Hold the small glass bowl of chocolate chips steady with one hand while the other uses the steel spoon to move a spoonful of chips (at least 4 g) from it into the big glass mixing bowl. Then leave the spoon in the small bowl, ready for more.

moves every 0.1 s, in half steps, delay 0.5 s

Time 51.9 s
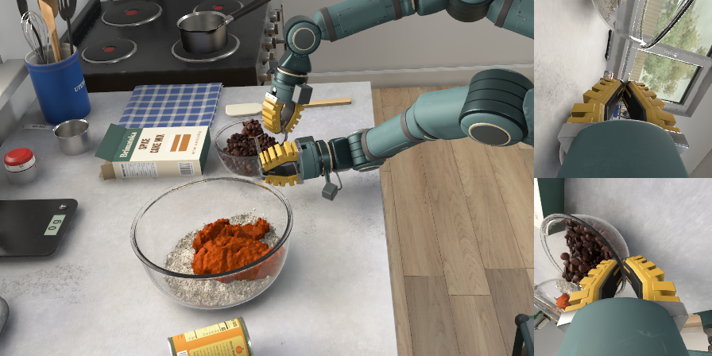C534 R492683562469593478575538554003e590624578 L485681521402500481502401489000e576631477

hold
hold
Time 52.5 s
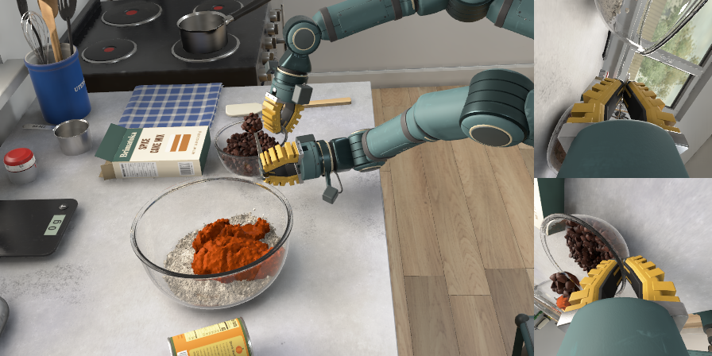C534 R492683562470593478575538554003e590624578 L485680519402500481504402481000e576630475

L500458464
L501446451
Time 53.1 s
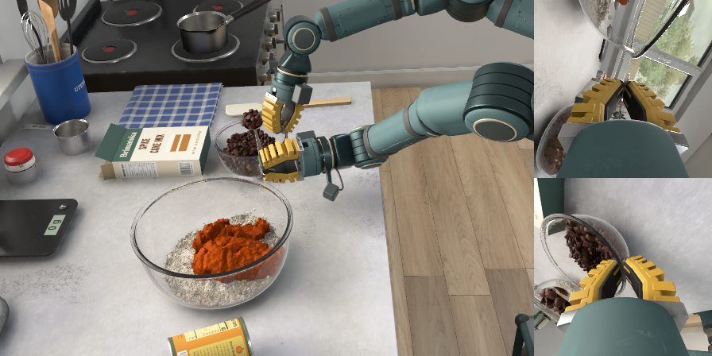C534 R492683562470593478575538554003e590624578 L486675515402500481504402481000e576626472

L505472406
L505484400e521462442
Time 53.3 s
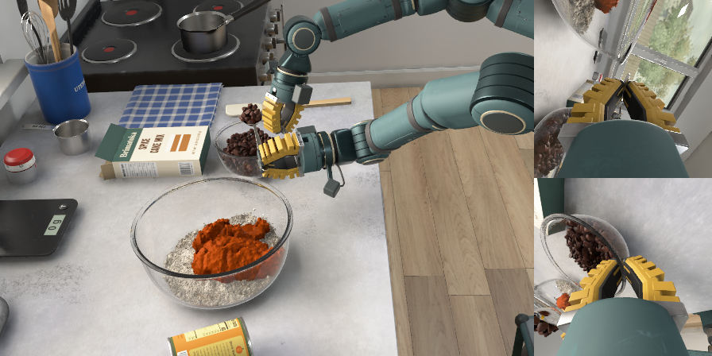C534 R492683562470593478575538554003e590624578 L486668509402500481504402481000e577620467

L504490401
L505492400
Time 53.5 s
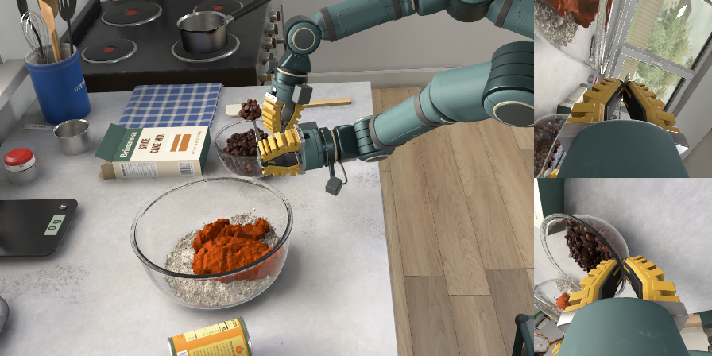C534 R492683562470593478575538554003e590624578 L486662501402500481504402481000e579613460

L504494401
L504494401498500499500
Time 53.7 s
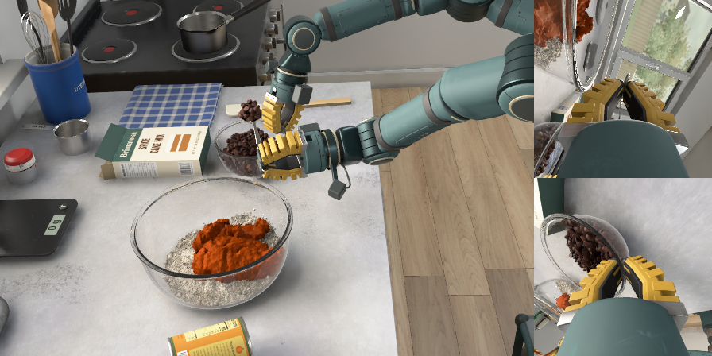C534 R492683562470593478575538554003e590624578 L487658491402500481504402481000e581607453

L505494400
L505498404498500499500
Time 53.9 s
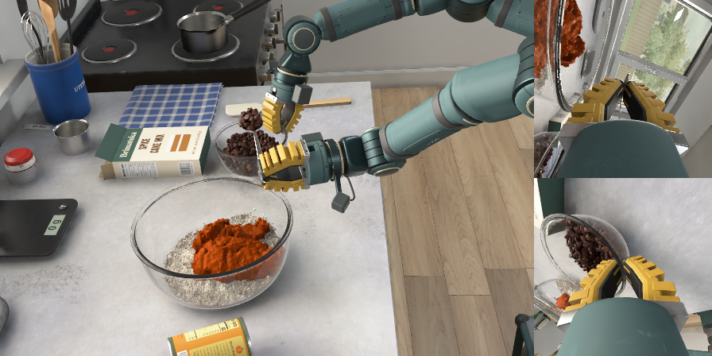C534 R492684562470593478575538554003e590624578 L488656480402500481504402481000e583603447

L504502408
L504510414498500499500
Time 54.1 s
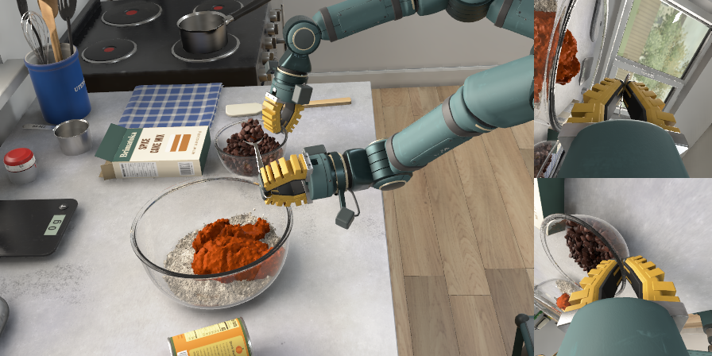C534 R492683562470593478575538554003e590624578 L488655469402500481504402481000e586600440

L504516414
L504524419496500499500
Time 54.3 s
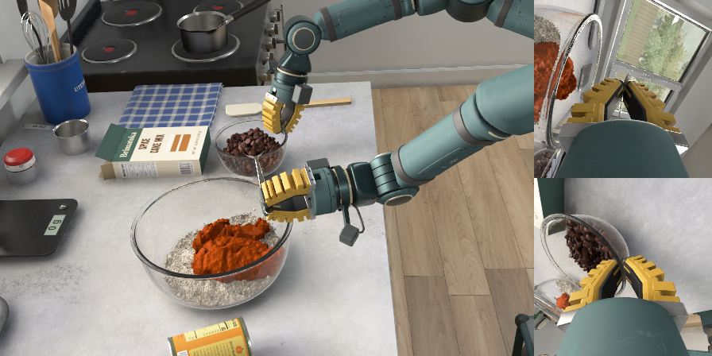C534 R492683562470593478575538554003e590624578 L489655458402500481503402482000e588598434

L504528425492498499500
L502518454482498498500
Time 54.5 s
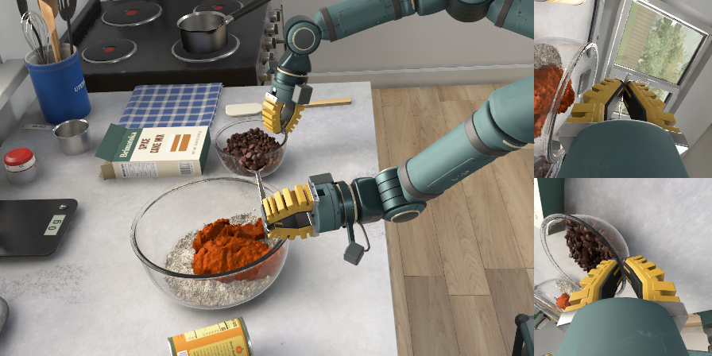C534 R492683562470593478575538554003e590624578 L490655447402500481503402483000e591596428

L499502485472500494500
L498484506464500493500
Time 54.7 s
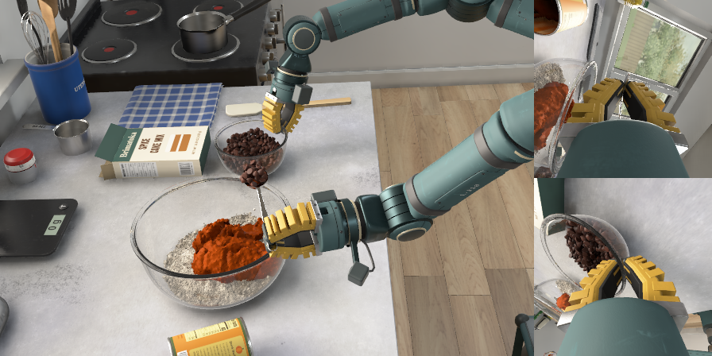C534 R492683562470593478575538554003e590624578 L490656438402500481503401483000e592596424

L497470514459500491500
L496466522457500490500
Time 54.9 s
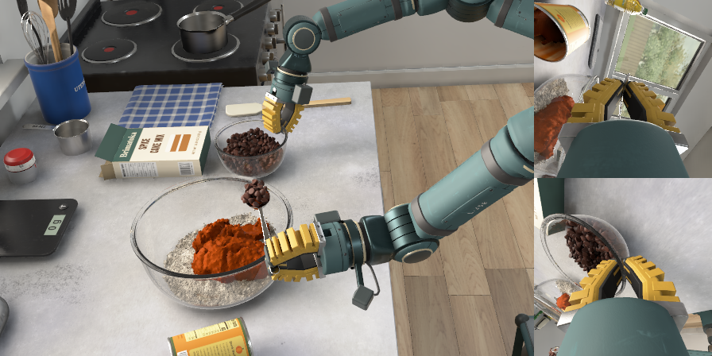C534 R492683562470593478575538554003e590624578 L490659429402500481503401485000e593597419

L496464528456500492500
L494466534456500492500
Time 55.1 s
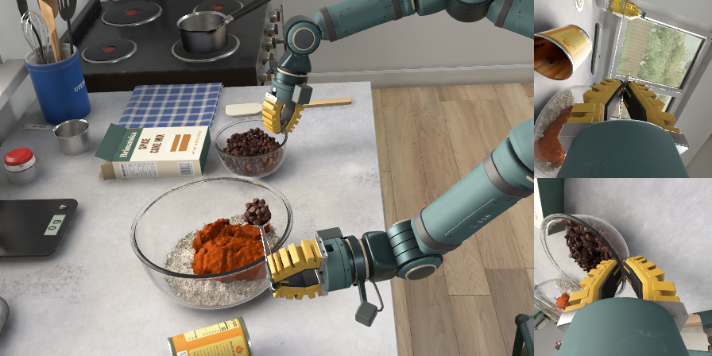C534 R492684562470593478575537554003e590624578 L491660425402500481501400494000e593598418

L493468538456500492500
L490470543456500492500
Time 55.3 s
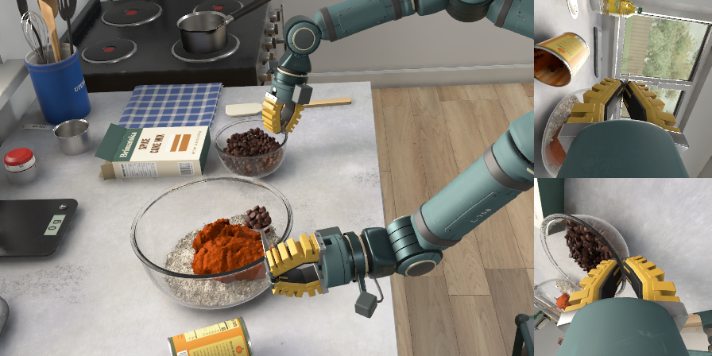C534 R492684562470593478575538554003e590624578 L490658426402500481498400509000e593597419

L491470548457500490500
L490470552457500490500
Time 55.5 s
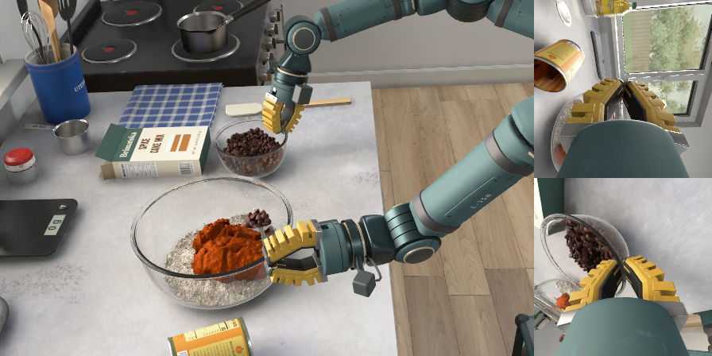C534 R492683562470593478575538554003e590624578 L490654428402500481495404526000e595594422

L489468553456500492500
L490470556456500492500
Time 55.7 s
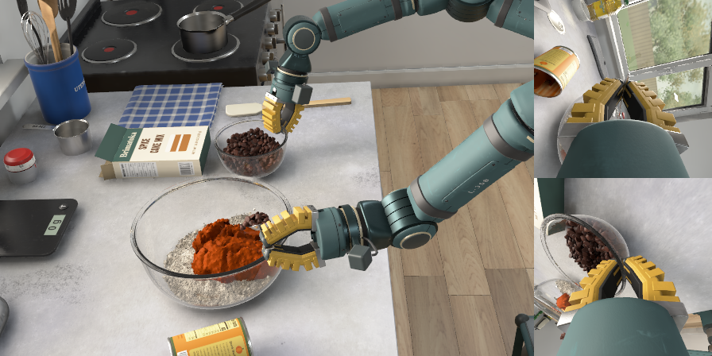C534 R492683562470593478575538554003e590624578 L489651432402500481492410542000e595592426

L489474558456500492500
L488478557459500491500
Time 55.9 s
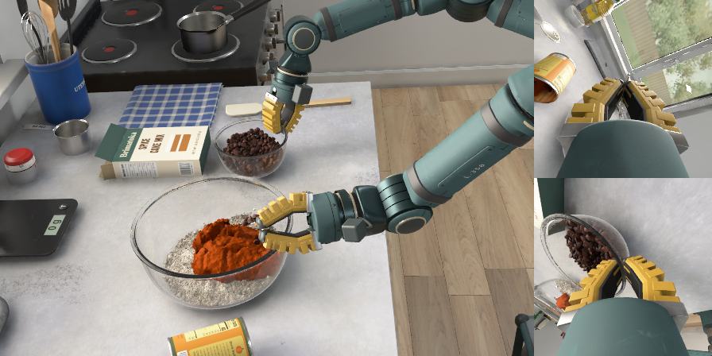C534 R492684562470593478575538554003e590624578 L488647437402500481489418557000e596590430

L489482553462500493500
L493484542472500494500
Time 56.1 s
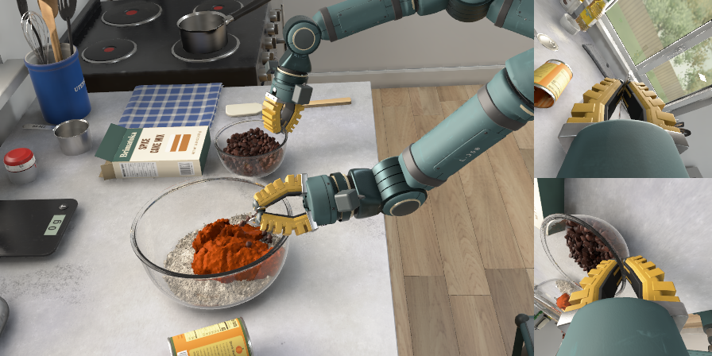C534 R492683562470593478575538554003e590624578 L487644443402500481487430570000e596588435

L496490528482500496500
L497496514490500498500
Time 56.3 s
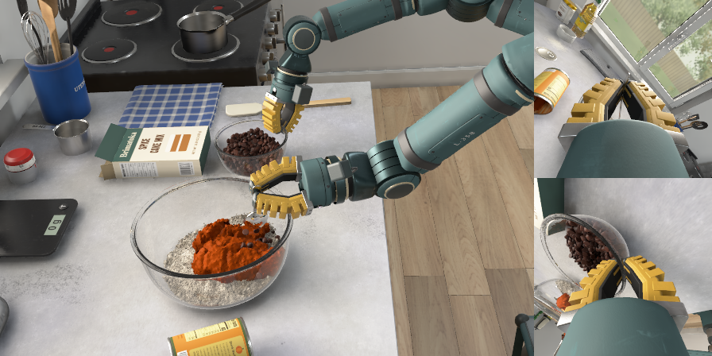C534 R492683562470593478575538554003e590624578 L486641449402500481485443581000e597587440

hold
hold
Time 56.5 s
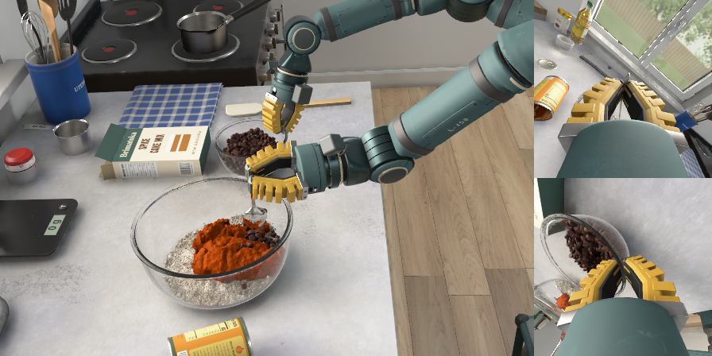C534 R492684562470593478575538554003e590624578 L485638455402500481483456588000e597587445

hold
hold
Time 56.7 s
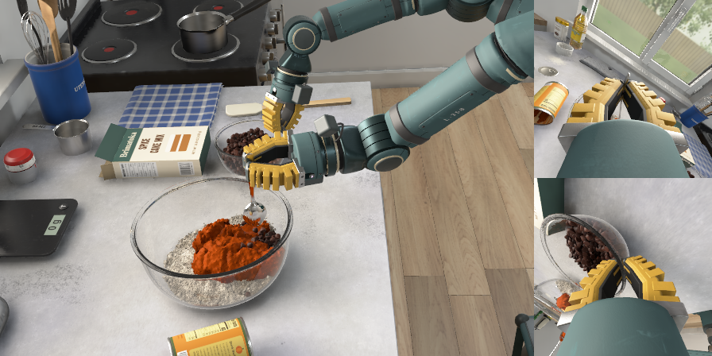C534 R492683562470593478575538554003e590624578 L484637459402500481482465592000e597586449

L500498500
L501490496508500501500
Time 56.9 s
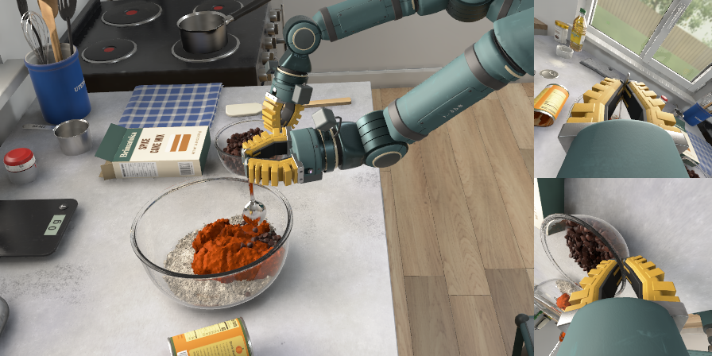C534 R492683562470593478575538554003e590624578 L484637460402500481482468593000e597586450

L505482493516500504500
L507476494524500505500
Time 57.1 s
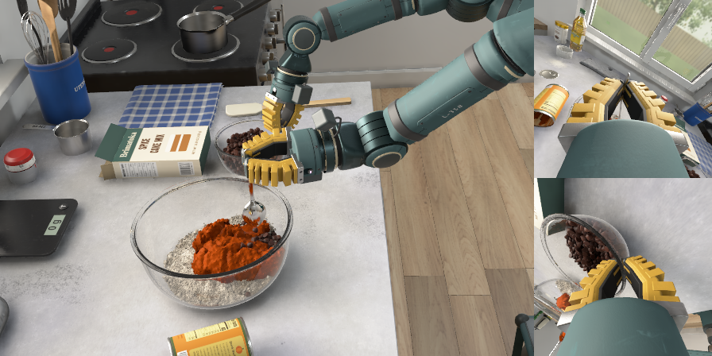C534 R492683562470593478575538554003e590624578 L484637460402500481482468593000e597587450

L506476500532500505500
L507492522536500507500
